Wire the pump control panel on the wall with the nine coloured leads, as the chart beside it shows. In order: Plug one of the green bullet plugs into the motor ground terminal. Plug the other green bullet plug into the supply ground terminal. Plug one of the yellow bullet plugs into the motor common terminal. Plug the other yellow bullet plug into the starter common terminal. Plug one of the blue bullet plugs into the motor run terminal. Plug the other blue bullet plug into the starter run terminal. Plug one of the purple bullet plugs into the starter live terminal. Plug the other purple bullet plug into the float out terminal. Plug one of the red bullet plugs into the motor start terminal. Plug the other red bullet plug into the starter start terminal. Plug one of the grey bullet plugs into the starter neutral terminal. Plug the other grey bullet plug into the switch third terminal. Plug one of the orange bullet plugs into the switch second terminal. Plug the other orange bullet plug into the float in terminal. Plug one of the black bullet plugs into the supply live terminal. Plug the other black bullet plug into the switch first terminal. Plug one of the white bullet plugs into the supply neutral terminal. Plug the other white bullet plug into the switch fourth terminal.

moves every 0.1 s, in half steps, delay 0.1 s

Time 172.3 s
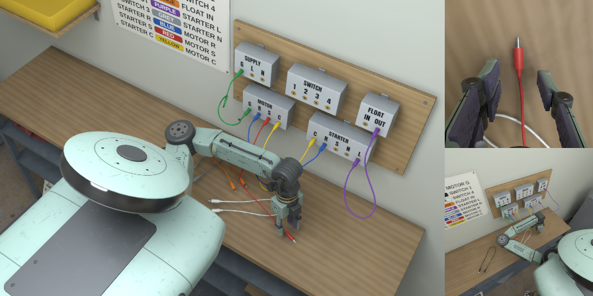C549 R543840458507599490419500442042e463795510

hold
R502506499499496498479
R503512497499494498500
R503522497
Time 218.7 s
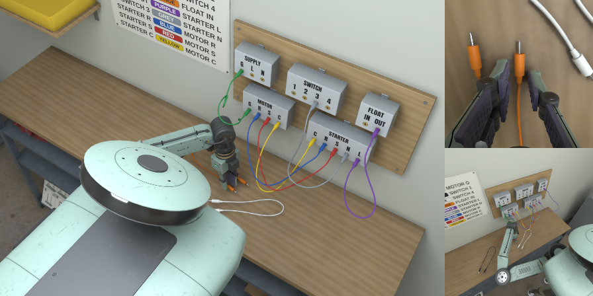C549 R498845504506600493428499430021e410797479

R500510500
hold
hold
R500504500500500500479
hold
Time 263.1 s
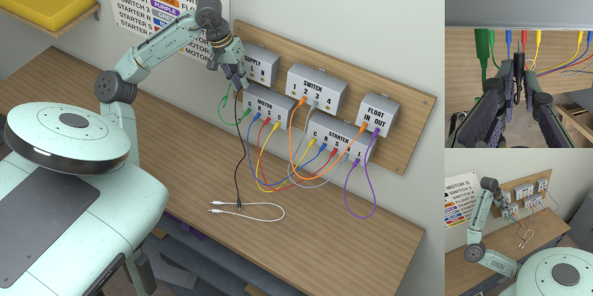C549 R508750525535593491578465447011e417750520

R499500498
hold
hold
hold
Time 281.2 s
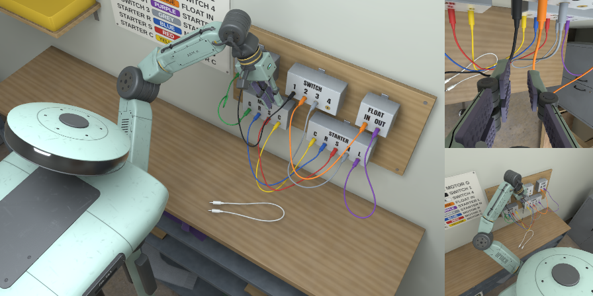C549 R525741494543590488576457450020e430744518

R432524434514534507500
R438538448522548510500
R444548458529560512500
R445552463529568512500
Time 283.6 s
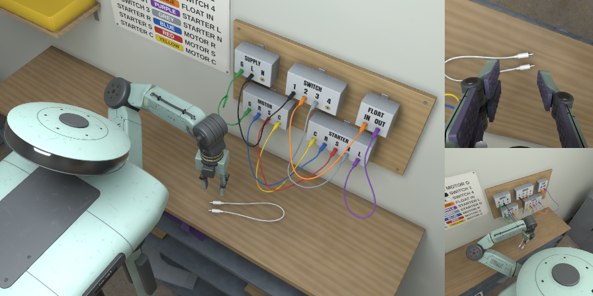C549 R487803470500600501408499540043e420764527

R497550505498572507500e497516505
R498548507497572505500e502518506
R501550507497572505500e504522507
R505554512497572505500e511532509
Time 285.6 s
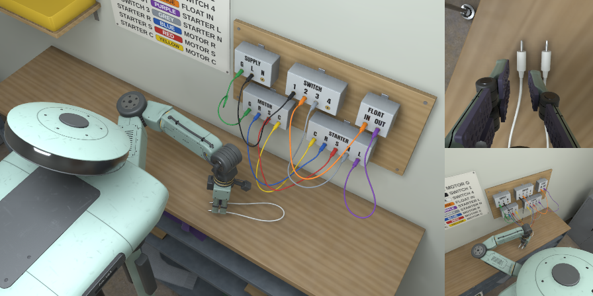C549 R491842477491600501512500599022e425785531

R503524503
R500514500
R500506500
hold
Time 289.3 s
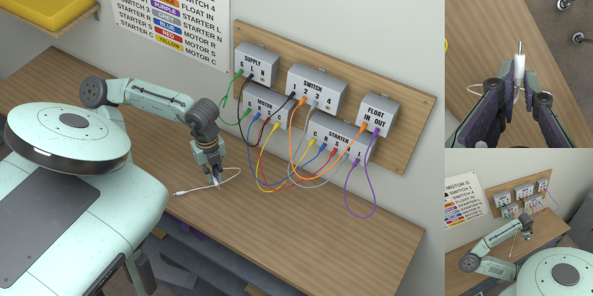C549 R487790474511599495416507446011e405753519

R511450519489432493500e489494493
R512448521488432495500e487484488
R512450521486432496500e490484488
R512450521486432496500e494490492
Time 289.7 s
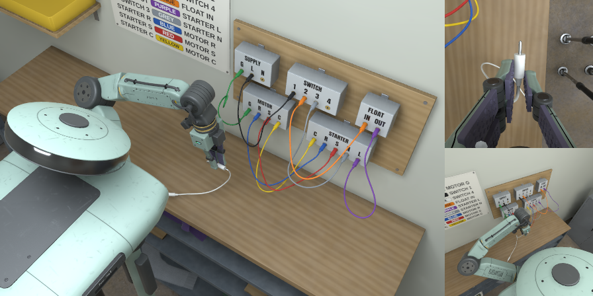C549 R490779478518598494453503412011e402751517

R514450522485432494500e503498500
R514450522485432494500e498490494
R514450522483432496500e502490496
R515452524482430497500e501486492
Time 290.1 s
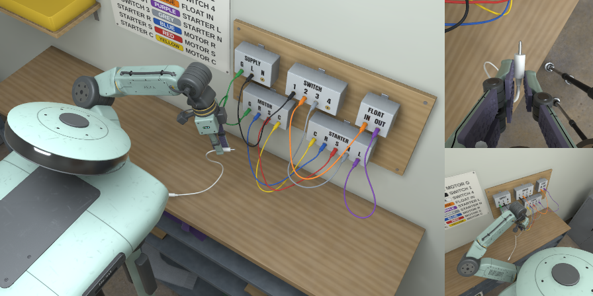C549 R492768483525597493502492400011e402749516

R516454528479432497500e506492498
R519456531477432498500e513496503
R519458531476432499500e511494501
R519462531479436500500e512490498
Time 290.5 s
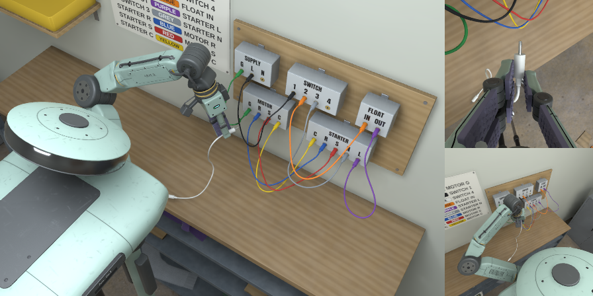C549 R496758489530595491550476417011e404747516

R520460533479440500500e513492500
R521462537480448498500e513488497
R525470545487464500500e528500508
R530478551494480500500e541506515
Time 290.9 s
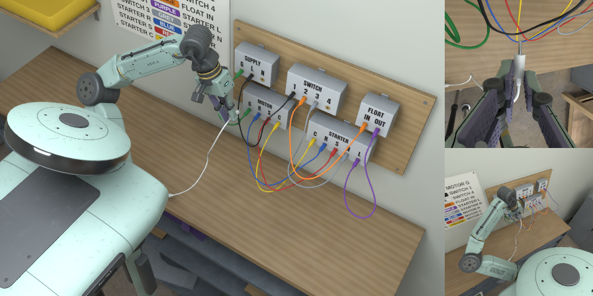C549 R501750497534594489576466445011e408746516

R538488557497492500500e539504512
R539494559
R538500557
R535506554
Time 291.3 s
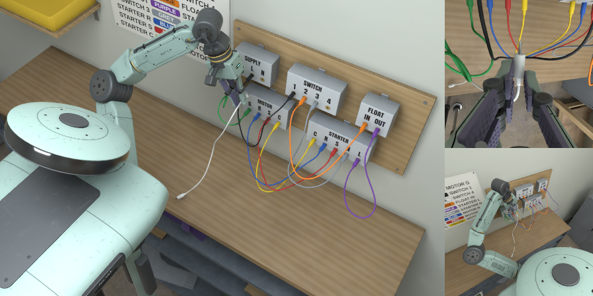C549 R509748510534593489578466448011e417747519

R534508550
R529506541
R519504529
R511502517e504496499
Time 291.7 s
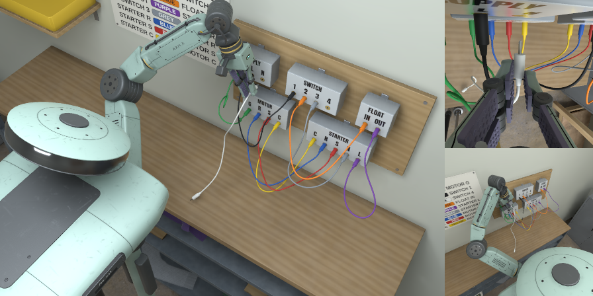C549 R515750519534593489578466448011e423748520

hold
R501498502
hold
hold
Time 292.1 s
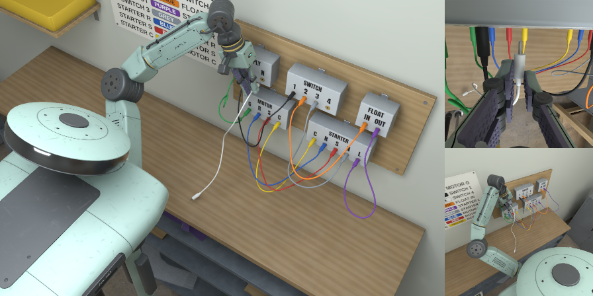C549 R516750520534593490578466448011e423747520

R500500500
R503500503498498501500
R505500509497496503500
R508500509
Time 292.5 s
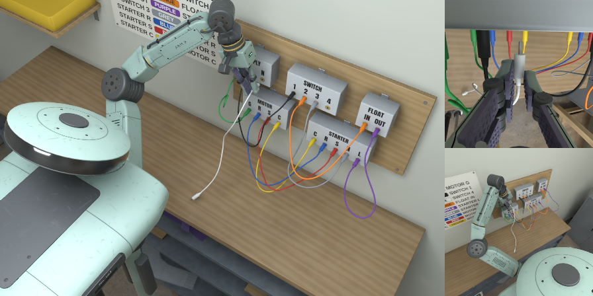C549 R516750521533594489579466450011e424747519

R508500509
R505500509
R505500509
R506500510
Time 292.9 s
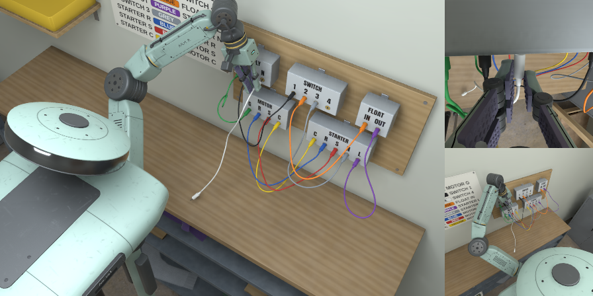C549 R517750522533594489580466450011e426747520

R506500510
R507502512
R509502514
R509502514
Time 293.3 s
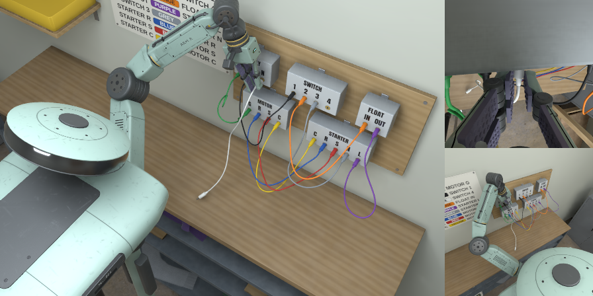C549 R518749524533594488579466450011e427747520

R510502515
R511502517
R513502518
R510502515
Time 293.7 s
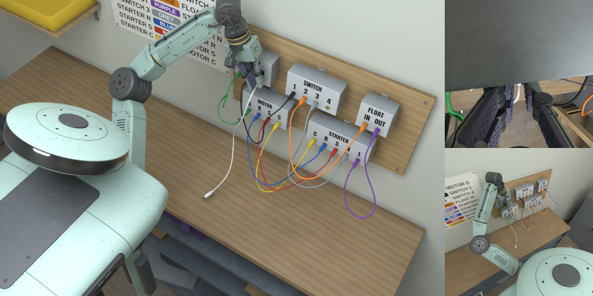C549 R519749525532594487579466450011e429747520

R511502517
hold
R509502514
R506504510
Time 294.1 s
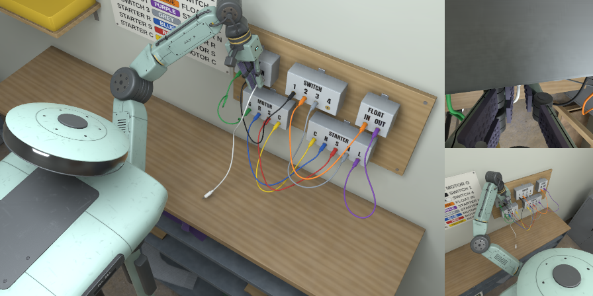C549 R519749525531594487579466449011e430747520

R505502509
R504502507
hold
hold
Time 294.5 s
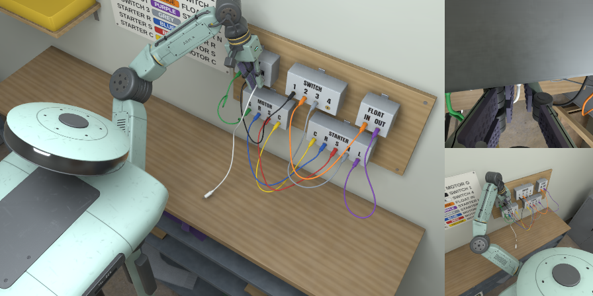C549 R519749525532594488579466449011e429747520

hold
hold
R503502503
R500502500
R499502498
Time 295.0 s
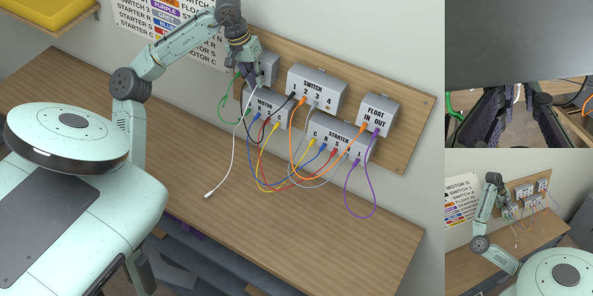C549 R519749525533594489579466450011e428747520

R497502497500498500510
R497502497500498500509
hold
hold
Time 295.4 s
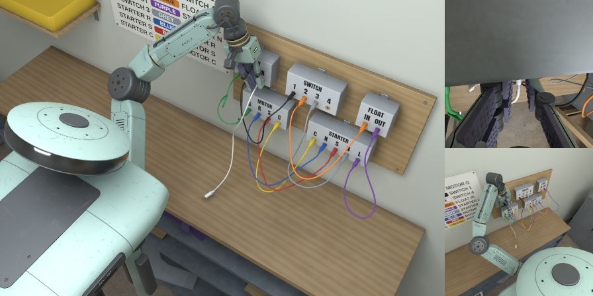C549 R519750524534594489580466450020e427747520

hold
hold
R496492498499500498500
R490482498497502497500e491492495
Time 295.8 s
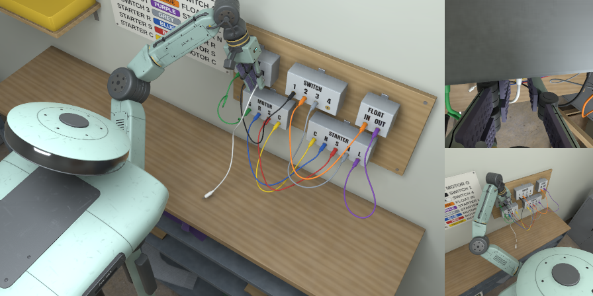C549 R519749524534593489580465451020e427747520

R481470490495502494500
R472466479494500492500
R458470459495500494500
R443478438496500495500e445500494
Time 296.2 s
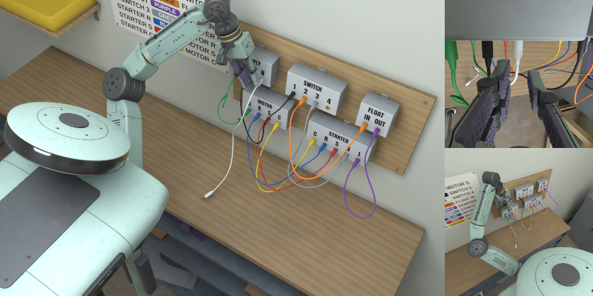C549 R512743519538591485578460451020e421746519

R431490425497498500500e434500490
R422502417497496503523e429502487
R417524420494486508500e419510484
R417544429488472510500e412516480
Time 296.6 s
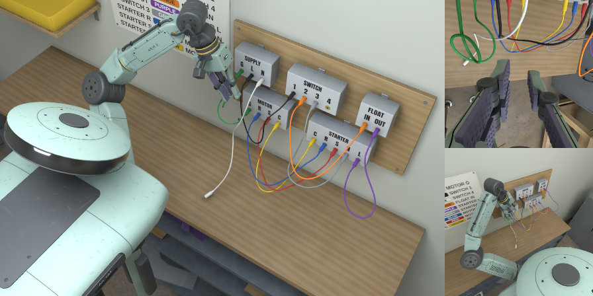C549 R496743503538591486580460456025e405747516

R415568436481460511500e400528474
R418582446475450513500
R431588459470446514500
R446590470469442513500
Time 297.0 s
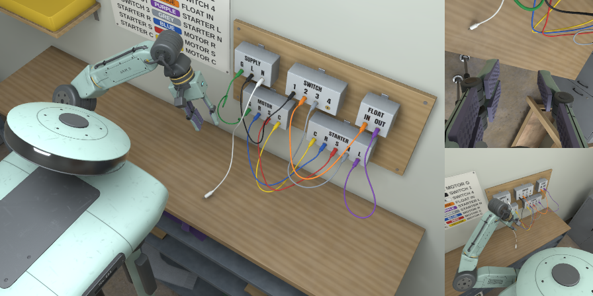C549 R480760491536592484593463494043e383754509

R465588483466440513500e423528455
R475588492463436512500e430522451
R479588497463436512500e440520454
R482586497465438514500e447516453
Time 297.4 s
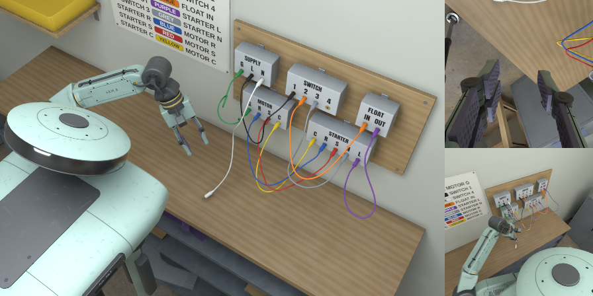C549 R473778488537590477586476544043e368760500

R482588497463438515500e453510451
R483584499463440515500e460506453
R488584505466444516500e467502460
R495586509469446513500e477500467
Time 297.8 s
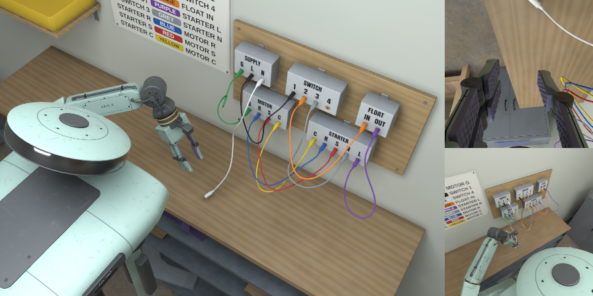C549 R470797488538587470559502581043e360761490

R503584516472450510500e486500480
R511586522475454508500e496498493
R514582522477458507500
R512582521478460505500
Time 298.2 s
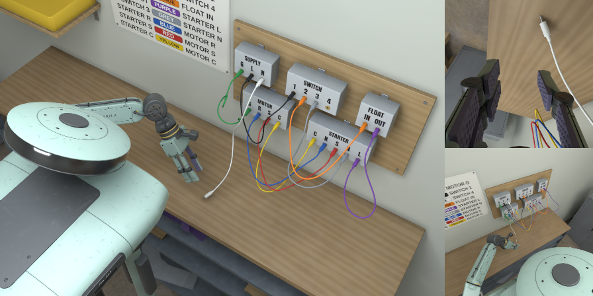C549 R472816492544583466527524593043e358762488

R512580521478462505500
R511576519480466507500
R515556521485474504500
R516534523491482502500
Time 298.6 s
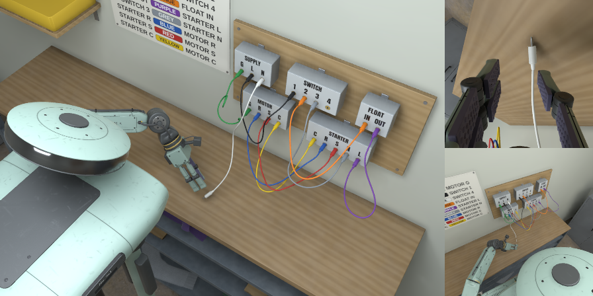C549 R475832496549580465502539592043e360764492

R510518518
R502506506
hold
hold
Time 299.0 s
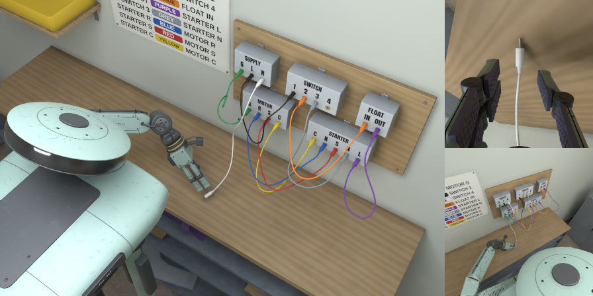C549 R476834498550579465499541591043e361765494

R499506490500500500478
R503514482
R516524484502502499500
R525530492e524498529
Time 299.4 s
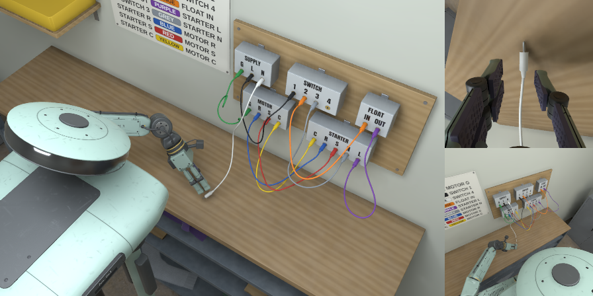C549 R477837496550579465499540592028e362765495

R526528497
R521522498
R514516498
R507510499
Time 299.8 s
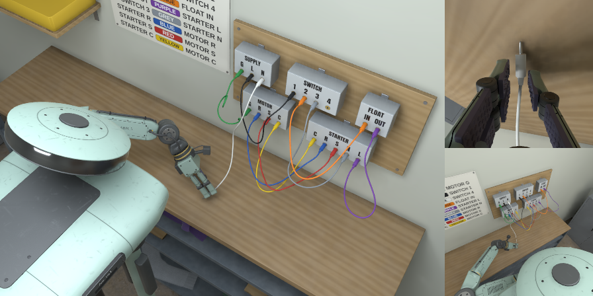C549 R482842495550579465500540592021e367765501

hold
hold
hold
R500500500500500500479
hold
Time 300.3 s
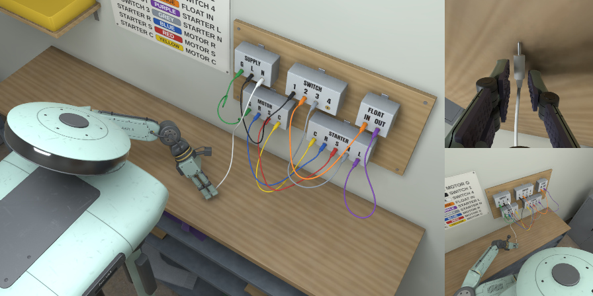C549 R483843495550579465500540592021e367765501

hold
hold
hold
hold
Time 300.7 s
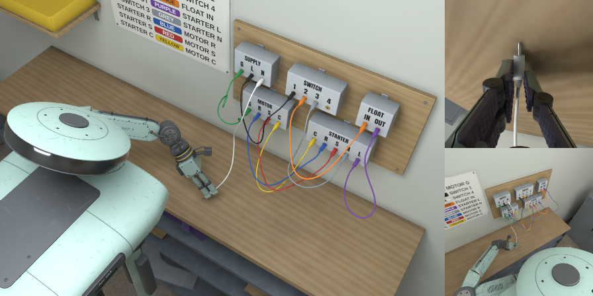C549 R483843495550579465500540592011e367765501

hold
hold
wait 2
R495490494497502503500
R490480485494506505500
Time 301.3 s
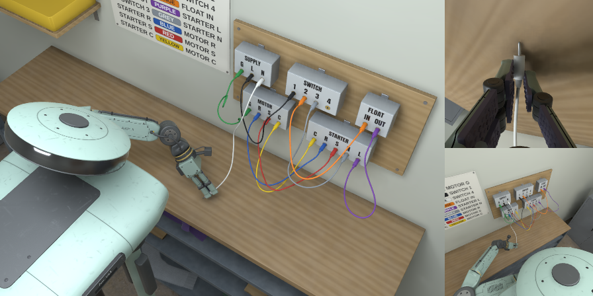C549 R482842495550579465500540591010e367765501

R480462470489514509500
R471446459491524511500
R468424456500538503500
R472410458512548493500
